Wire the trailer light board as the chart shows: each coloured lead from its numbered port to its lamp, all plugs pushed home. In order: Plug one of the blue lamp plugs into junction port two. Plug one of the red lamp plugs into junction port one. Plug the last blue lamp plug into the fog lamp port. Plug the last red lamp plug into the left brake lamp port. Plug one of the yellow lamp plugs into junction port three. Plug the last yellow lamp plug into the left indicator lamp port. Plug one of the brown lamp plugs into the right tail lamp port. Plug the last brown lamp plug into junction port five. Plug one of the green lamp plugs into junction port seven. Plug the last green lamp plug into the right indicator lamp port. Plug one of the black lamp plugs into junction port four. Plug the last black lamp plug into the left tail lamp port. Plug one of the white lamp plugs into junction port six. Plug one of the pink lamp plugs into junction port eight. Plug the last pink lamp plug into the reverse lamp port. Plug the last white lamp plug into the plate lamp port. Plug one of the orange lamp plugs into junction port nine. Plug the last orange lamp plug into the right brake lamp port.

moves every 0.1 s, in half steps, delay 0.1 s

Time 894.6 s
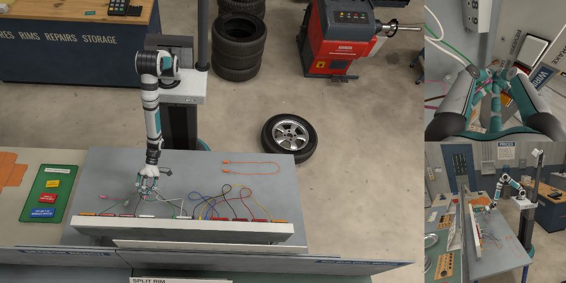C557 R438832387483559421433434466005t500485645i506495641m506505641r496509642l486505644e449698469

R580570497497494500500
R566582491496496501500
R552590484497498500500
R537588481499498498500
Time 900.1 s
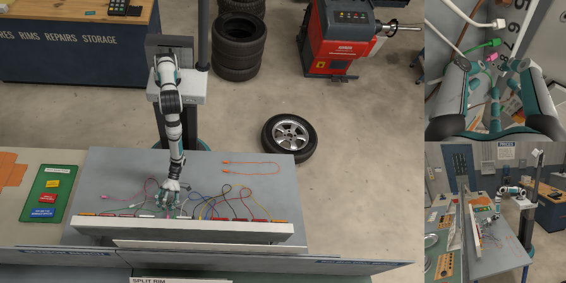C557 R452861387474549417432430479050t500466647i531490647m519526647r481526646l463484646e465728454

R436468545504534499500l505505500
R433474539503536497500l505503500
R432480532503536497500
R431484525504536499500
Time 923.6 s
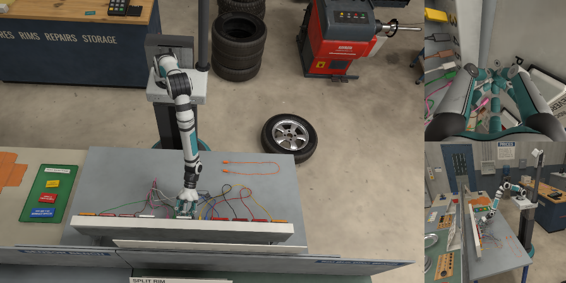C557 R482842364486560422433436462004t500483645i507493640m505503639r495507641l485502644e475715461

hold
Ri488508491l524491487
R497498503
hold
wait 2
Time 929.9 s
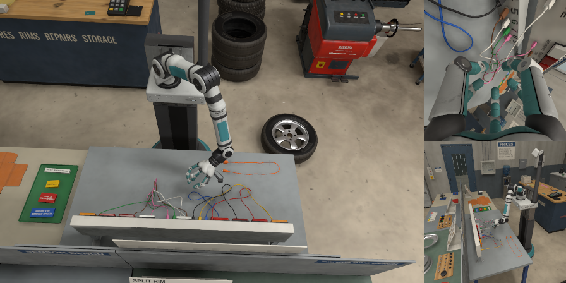C557 R490850417431560459429435526049t500467646i531490646m519526647r481526646l469490647e504720476

R506524553500536497500
R507526552500536497500
R506524550502534496500
R505522549502534496500
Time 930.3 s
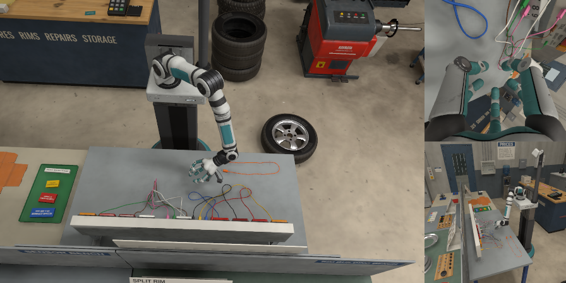C557 R492856428424561479436436544049t500467646i531490646m519526647r481526646l469490647e507726476

R505522549500536497500
R506522550500536497500
R505522549500534497500
R504518541500532497500
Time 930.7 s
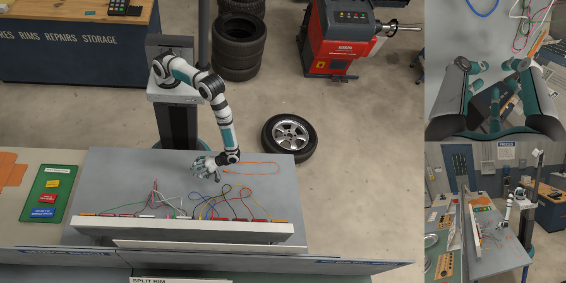C557 R494861440422563499449437559049t500467646i531490646m519526647r481526646l469490647e509731475

R502514536500530497500
R502510524500524497500
R500506516500516497500
R499502508502510499500
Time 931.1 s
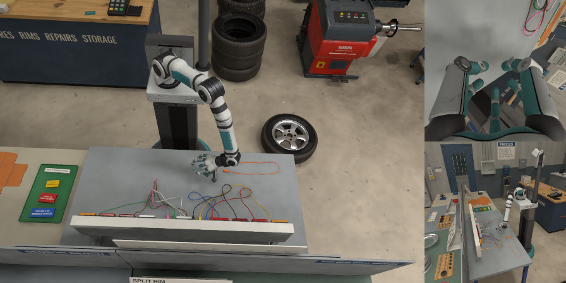C557 R495864446424564513459438567049t500467646i531490646m519526647r481526646l469490647e508734473

hold
R497498503500500500500
hold
hold
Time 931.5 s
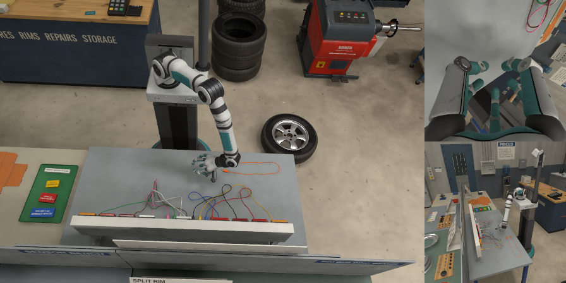C557 R495864446425564515461438568049t500467646i531490646m519526647r481526646l469490647e508734473

B499505500
R498498501 B498514500
B497523500
B495532500
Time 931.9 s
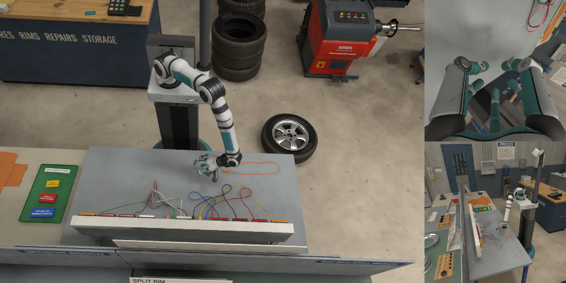C557 R500864446425564515460438568049t500467646i531490646m519526647r481526646l469490647e514735474

B494539500
B494543499
B493546499
B493548500
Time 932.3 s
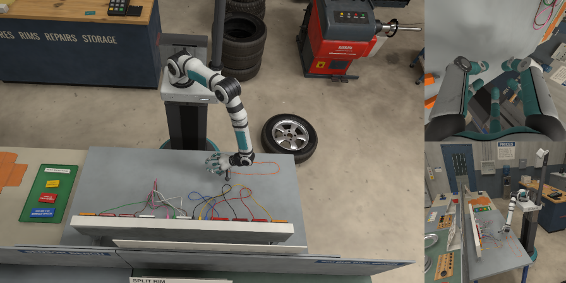C557 R519864449425564515461438568049t500467646i531490646m519526647r481526646l469490647e532735476

B493546500
B493543500
B494538500
B496531500
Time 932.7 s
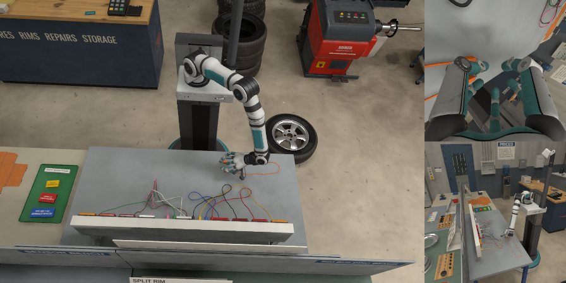C557 R538864451425564515461438568049t500467646i531490646m519526647r481526646l469490647e551734478

B497523500
B498514500
hold
hold
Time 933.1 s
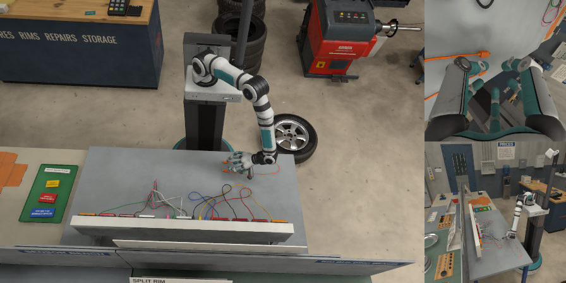C557 R545864452425564515461438568049t500467646i531490646m519526647r481526646l469490647e558734479

R485504497 B500500500
R474512494
R465524490
R463532487
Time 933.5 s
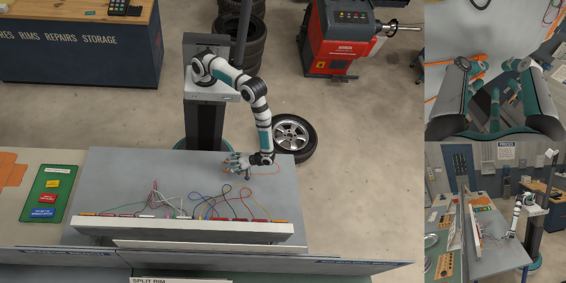C557 R540867450425564515461438568049t500467646i531490646m519526647r481526646l469490647e556736477

R469536492
R482534497t500501500i499501500m499499500r501499500l502500500
R493526501t500502499i497501499m497497499r502497499l504501499
R498518501t500509497i488504495m492490495r507490495l512504495
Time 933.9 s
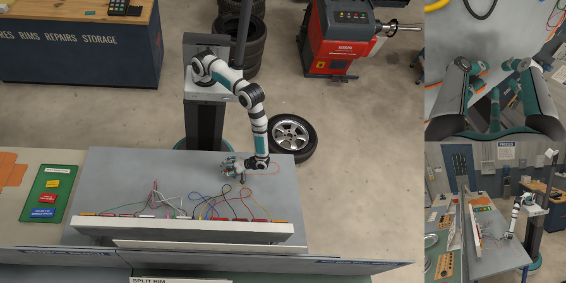C557 R536874449425564515461438568047t500468646i530490646m519525646r481526646l470490646e555742474

R498512501t500502500i498501500m499498500r501499500l502501500
R500508500t500503501i498501501m499498501r501498501l502501501
R501506502t500504502i498501503m499498503r502498503l502501503
R503504503t500509501i493502501m495494501r505494501l507502501
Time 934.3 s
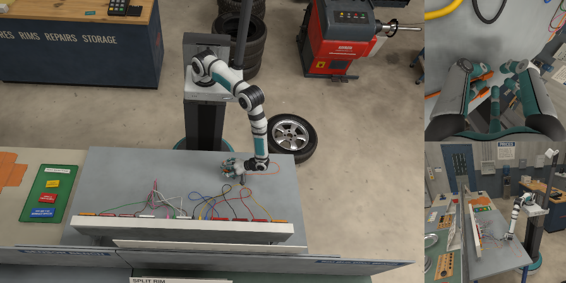C557 R536877448425564515461438568036t500474646i525492646m516521646r484521646l476494646e555745474

Rt500510500i490503500m494491500r506491500l510502500
Rt500506499i494502498m496495498r504495498l506500498
R497500503t500510493i486505491m491488490r509488491l516503490
R498498501t500516488i479507484m487482483r513482484l525503482
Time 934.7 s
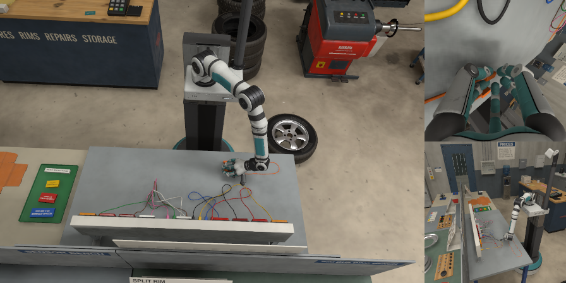C557 R536877449425564515461438568016t500481646i515495644m509512644r491512644l481498645e555745474

R498492501t500509494i490503493m494491493r506491493l516500491
R498484501m497496498r503496497l513496494
R495470504t500509495i494504496m495494496r505494495l516497492
R493456504t500512492i491505493m493491492r507491492l520498489
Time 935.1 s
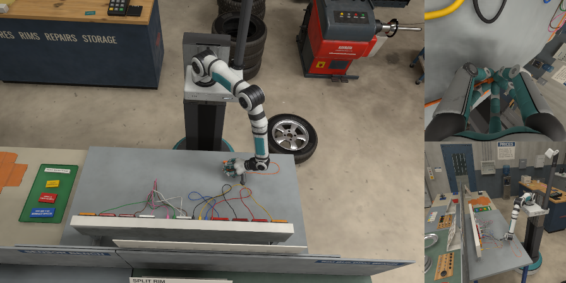C557 R536874449425564515461438568008t500483644i508495639m506507640r494508640l484502643e555742474

R493452501
R494458502t500514492i489506493m492490492r508489492l521498489
R497476503
R497492503
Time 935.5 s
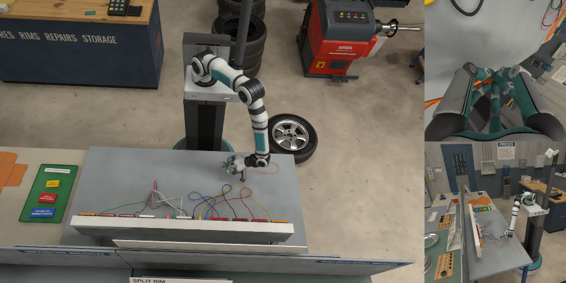C557 R535866449425564515460438568007t500483644i508495640m506506640r495508640l484502643e554734475

Rt500515491i487507491m491489491r508488490l522498487
Rt500516491i487507490m490489490r509487489l523498486
R496496501t500517490i486508489m490488489l524498485
R484486500500498500500i485508489m490487489r510486488l525498485
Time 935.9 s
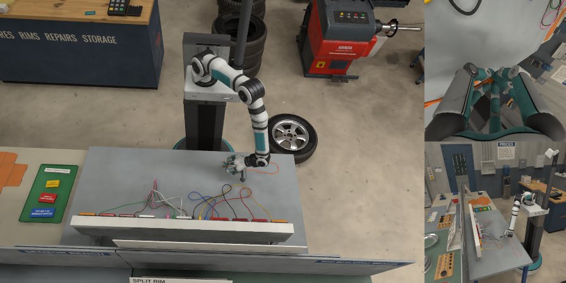C557 R535866449425564515461438568006t500484644i507494640m505505640r495508640l484502643e554734475

R470476499500494500500t500518489i484508488m489487488r511485487l526498484
R452466496500490500500l527498483
R438456490500486500500t500519488i483509487m488486487r511484486
R428452481500480500500t500520488i483509486m488486486r512483485l528498482
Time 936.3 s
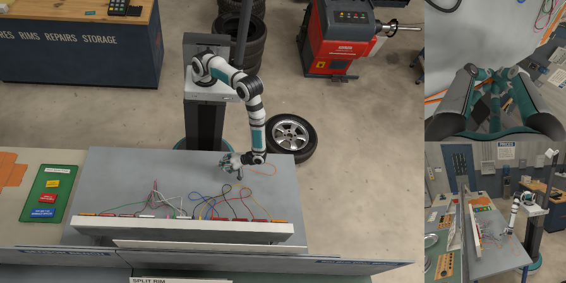C557 R525859447424564510456438564005t500484644i507494640m505505640r495508641l485502643e549726475

R421450473498474501500t500521486i481510484m487484484r513482483l530498480
R422454467498470501500t500522485i480510483m486483483r514481482l531498478
R423458463500468500500
R425464459500466503500t500523485i479511482r513480481l531497478
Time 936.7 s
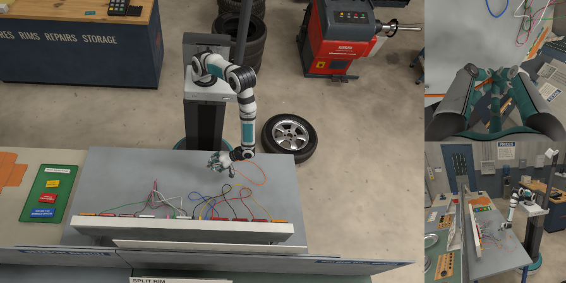C557 R508849439424564493443438553004t500484645i507493640m504503639r496508641l486503643e538713475

R428468456498466501500
R432472455498466501500
R432476455498464501500
R435480456498464501500
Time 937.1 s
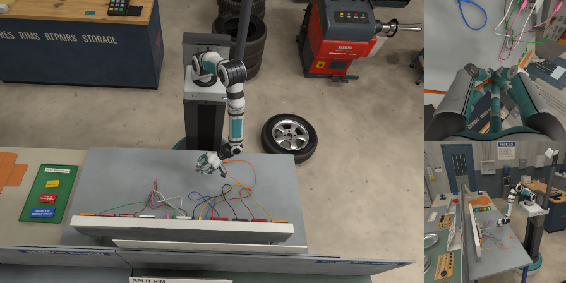C557 R493843428428564473431438537004t500484645i507493640m504503639r496508641l486503643e527706474

R438482453498464501500
R441486453498464501500t500523484r513480481l531496478
R441488453498464501500
R443492452498464501500
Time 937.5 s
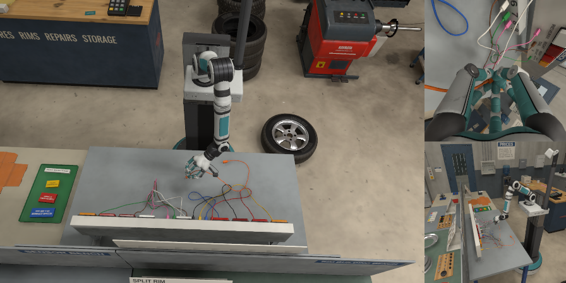C557 R480840417437563454424437517004t500484645i507493640m504503639r496508641l486503643e514703473

R444496451498464501500l531495478
R446502449498464501500
R446506449497464500500
R446510449497464500500
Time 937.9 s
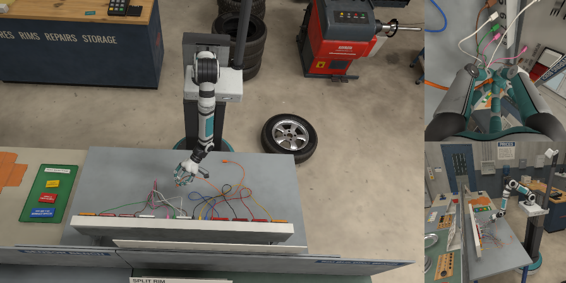C557 R469841405451562439423436497004t500484645i507493640m504503639r496508641l486503643e500704471

R444516448499464498500t500524484l532494479
R444524445499464498500
R443532443498464501500
R445544442498466501500
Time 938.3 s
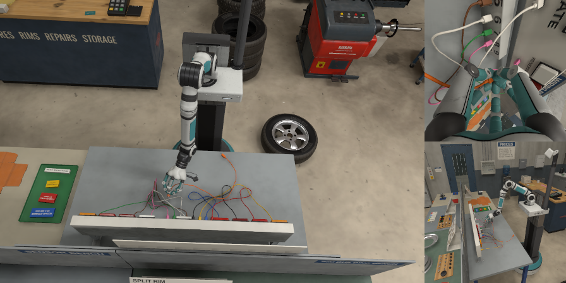C557 R458846392469562428427436477004t500484645i507493640m505503639r496508641l486503643e484711468

R446554444499470498500
R455560451499476498500l532492478
R466562463499482498500
R481554474497488500500
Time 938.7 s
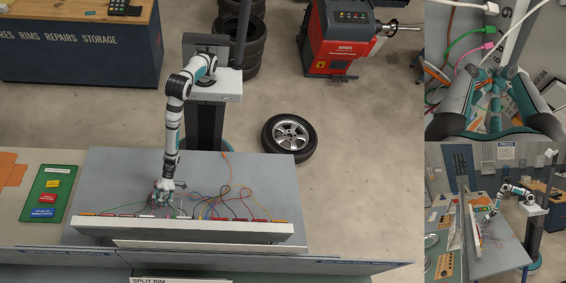C557 R448859381483562423432436464004t500484645i507493641m505503639r496508641l486503643e471726464

R491544484498492501500l531500477
R498524494500496500500
hold
R500498503
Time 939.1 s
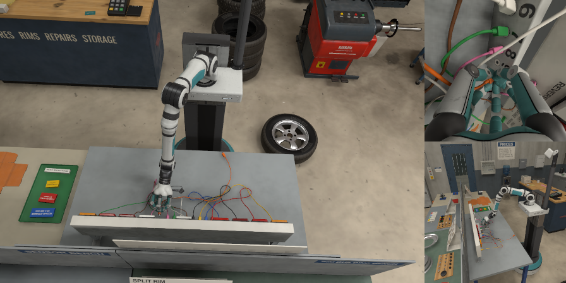C557 R447866379486562422433436461004t500484645i507493640m505503639r497509641l487504643e469732463

hold
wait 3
R501498502
hold
hold
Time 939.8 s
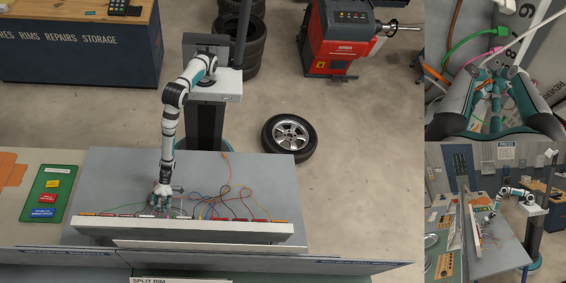C557 R447866379486562422433436461004t500484645i507493640m505503639r497509641l487505643e469732463

R500498500
hold
R503500503494498500500
R504506505486496502500
R504512505480494504500
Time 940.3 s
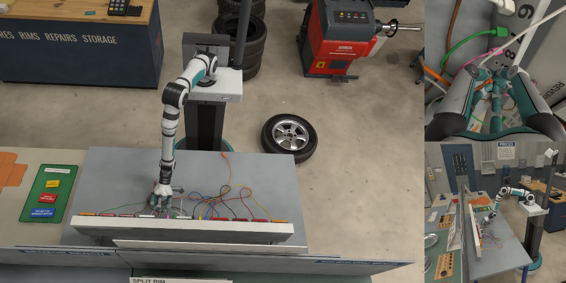C557 R448866379487559420434435463004t500484645i507493640m505503639r497509641l487505643e469734462

R505512503477492504500
R506512500481494503500
R506514495
R506512489
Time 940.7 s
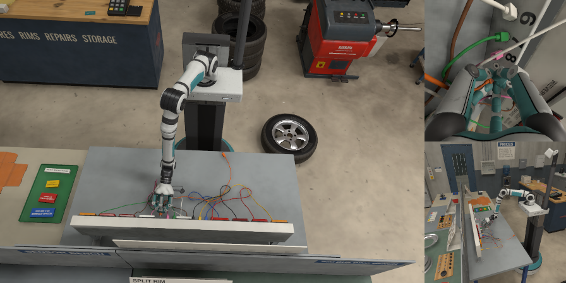C557 R449869378489547413437429469004t500484645i507493640m505503639r497509641l487505643e467742461

R505508490t500523484
R502502490
R501500492m486485483r512478481
R499500493
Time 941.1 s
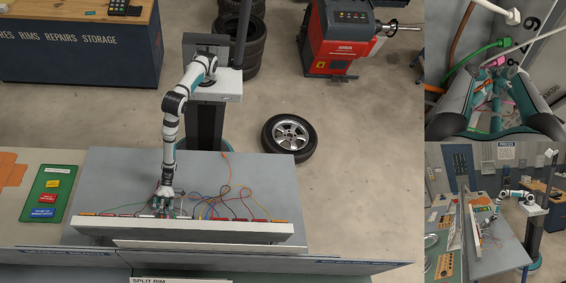C557 R450871376489547413437429469004t500484645i507493640m505503639r497509641l488505642e468744461

R499498493
R500498494
hold
Ri479512482
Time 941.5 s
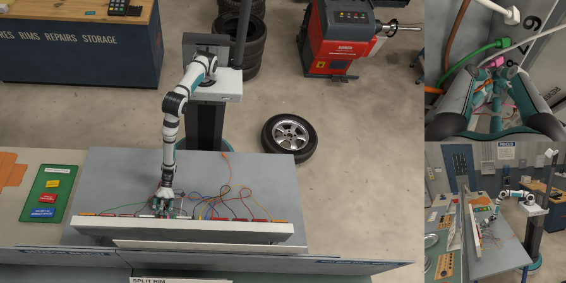C557 R450871375489547413437429469004t500484645i506493640m505502639r498509641l488505642e468745460

hold
hold
R500498497
R500498494
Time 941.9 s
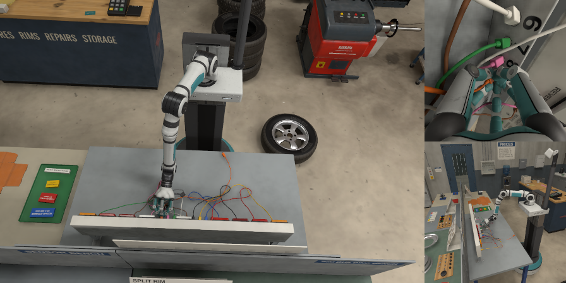C557 R450871374489547413437429469004t500484645i506493640m505502639r498509641l488505642e468745460

R501500492
R501500489
R500498484
R501498480
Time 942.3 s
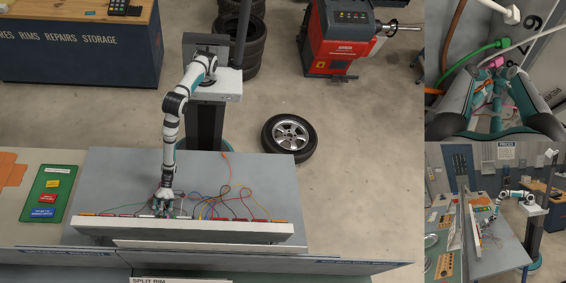C557 R450871374489548413437429469004t500484645i506492640m505502639r498509641l488505642e469745460

R500498479
R500498476
Rl528497479
hold
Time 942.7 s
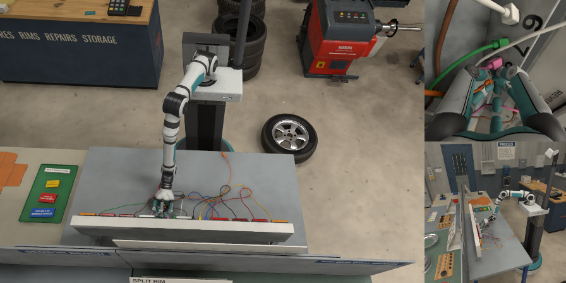C557 R450871372489548413437429469004t500485645i506492640m505502639r498510641l489506642e469746460

R499496493
R500496500
R500496506m486485483
R501496510
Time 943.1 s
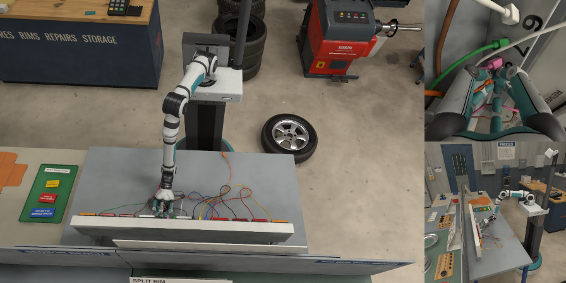C557 R450871372489548413437429469004t500485645i506492641m505502639r498510641l489506642e469745460

hold
hold
R500496503t500522485i479510482m486485484r512478481l527499480
R502496499t500515490i488508489m492493491r506486489l519497487
R502494499t500499498i506501501m503508502r495501500l500493499
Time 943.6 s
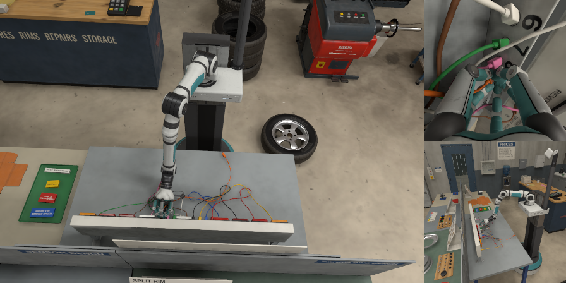C557 R450871373489547413437429469004t500485645i506492641m505502639r498510641l489506642e469745460

R501492502t500488502i519497506m511520507r487513505l485489504
R501490504t500487502i520496506m511520508r485514506l483487505
R501490510t500494502i511501504m506511505r489508505l488491505
R500492516t500493502i506501502m504506503r492507503l491491504
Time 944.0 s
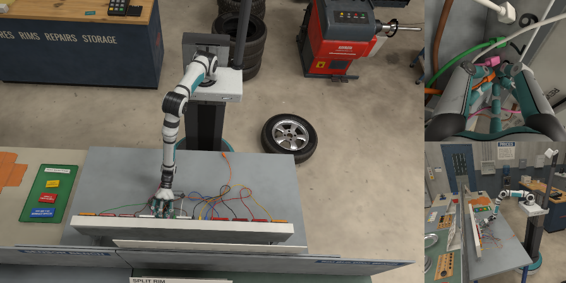C557 R450869373489547413437429469031t500475645i522490646m513517645r486521646l476496645e469743460

R501490520t500491501i506501500m505507501r494506501l492491501
R499486527500494500500t500489501i508498501m505507501r497505500l495495500
R499482535500488500500t500492500i506498500m504505500l498500499
R499474548500480500500t500495500i504499500m502503500
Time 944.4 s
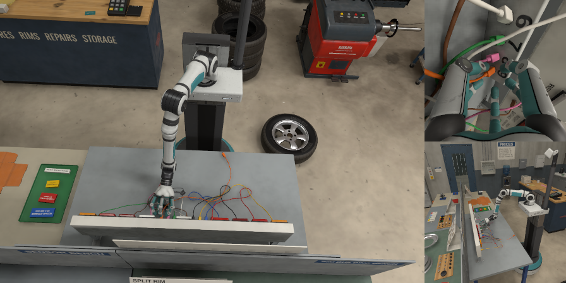C557 R450867378492547412438429467050t500465647i529490647m518525647r480527647l468488647e466739462

R503470558502472499500
R509466566502468499500t500502500
R515466569503464500500t500505500
R522470568503462500500r501499499
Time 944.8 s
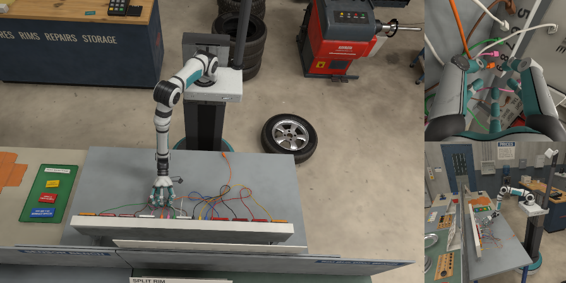C557 R452861391510549413446429454053t500463647i531490646m519527647r480527647l468489647e457730469

R528474566503462500500
R534478563503460500500
R538480560501460502500
R541486557501462502500
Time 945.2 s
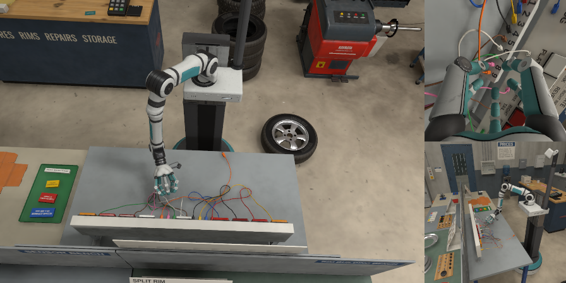C557 R459855405534550420462430440050t500467647i532490646m519527647r481526646l468490647e452724475

R544488554503462500500
R549490550503460500500
R552492551501460502500
R555494548500460500500
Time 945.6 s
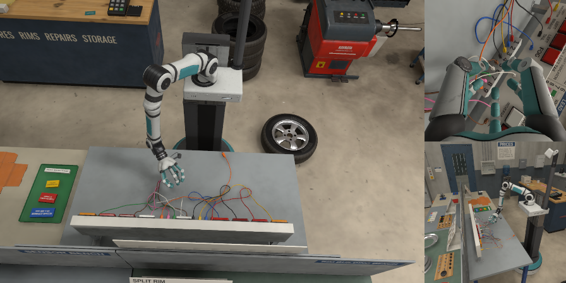C557 R470853417554552434482431430050t500467647i532490646m519527647r481526646l468490647e450721478

R555496545502462499500
R558498545501462502500
R559500544501460502500
R561500543501462502500
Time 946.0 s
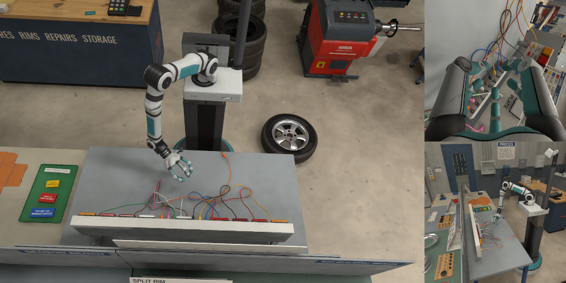C557 R482853427570553452503431428050t500467647i532490646m519527647r481526646l468490647e453721476

R562502541501462502500
R562502541501462502500
R564502540501462502500
R562504539501462502500
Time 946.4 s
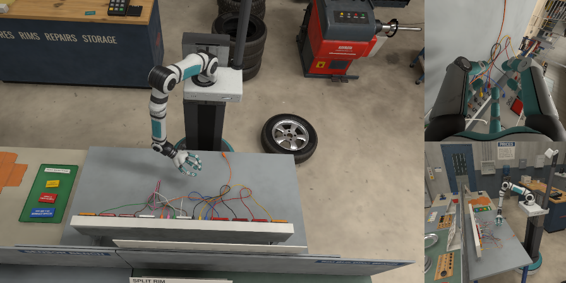C557 R496853437580554475524432431050t500467647i532490646m519527647r481526646l468490647e459720472

R562504539500462503500
R564504537500462503500
R565504539501462502500
R565506539501464502500
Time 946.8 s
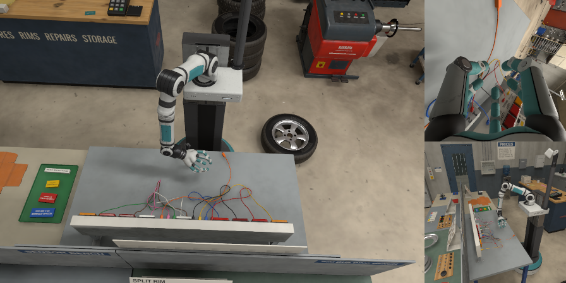C557 R511855446583556499545433441050t500467647i532490646m519527647r481526646l468490647e469721467

R564506537498464501500
R564506537498462501500
R564506537498462501500
R564506537500462503500
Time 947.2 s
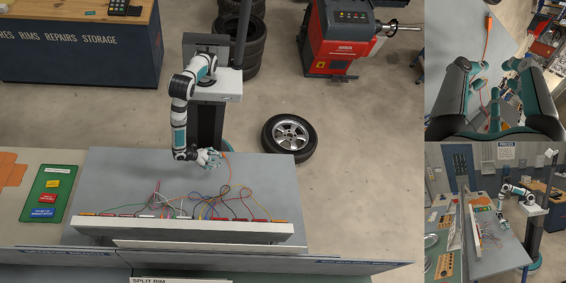C557 R525856454579557522560433456050t500467647i532490646m519527647r481526646l468490647e483722463

R564506537500464503500
R564504537498464501500
R562504539500462500500
R561506537500462500500
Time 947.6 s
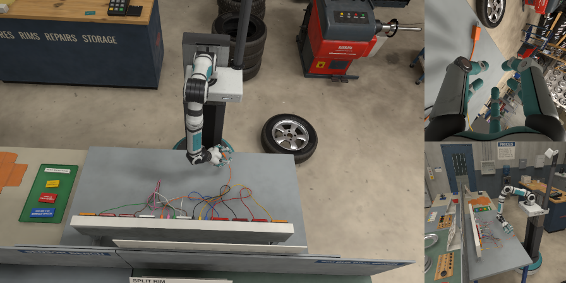C557 R539858463569559543571434476050t500467647i532490646m519527647r481526646l468490647e499723460

R561506537498464501500
R561506537498464501500
R560504538498464501500
R560504538498464501500
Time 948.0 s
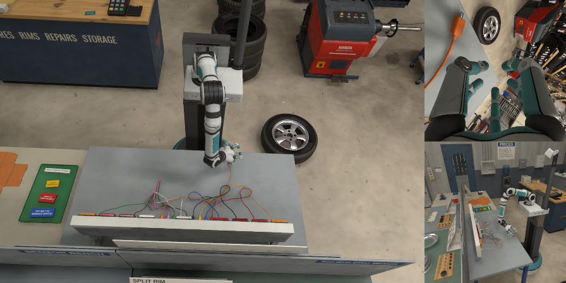C557 R553860472553559561576435497050t500467647i532490646m519527647r481526646l468490647e517725461

R560504538497464500500
R558504540497462500500
R557504538498462501500
R557504538498464501500
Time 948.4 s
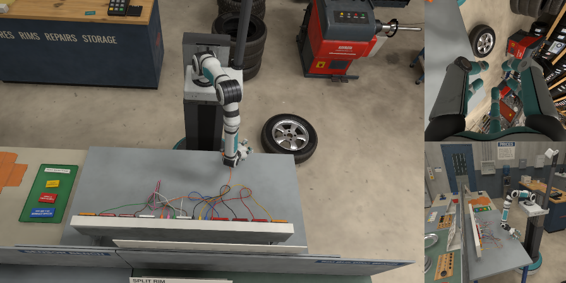C557 R566861480533561572574436521050t500467647i532490646m519527647r481526646l468490647e535727466

R555504540497464500500
R554504538499464498500
R554502538499464498500
R553502536497464500500
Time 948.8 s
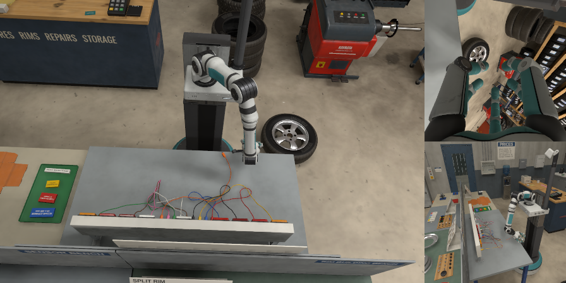C557 R578863489511562578565436541050t500467647i532490646m519527647r481526646l468490647e550730474

R551502538497464500500
R548502538497462500500
R546502535499464498500
R542500530499468498500
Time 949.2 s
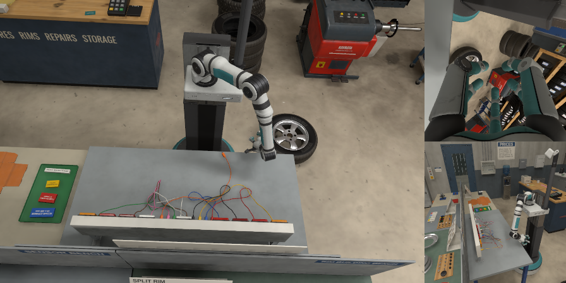C557 R589863496488564576551438560050t500467647i532490646m519527647r481526646l468490647e563734483

R532500525497470500500
R520500517499476498500
R512500511500482500500
R502498506500490500500
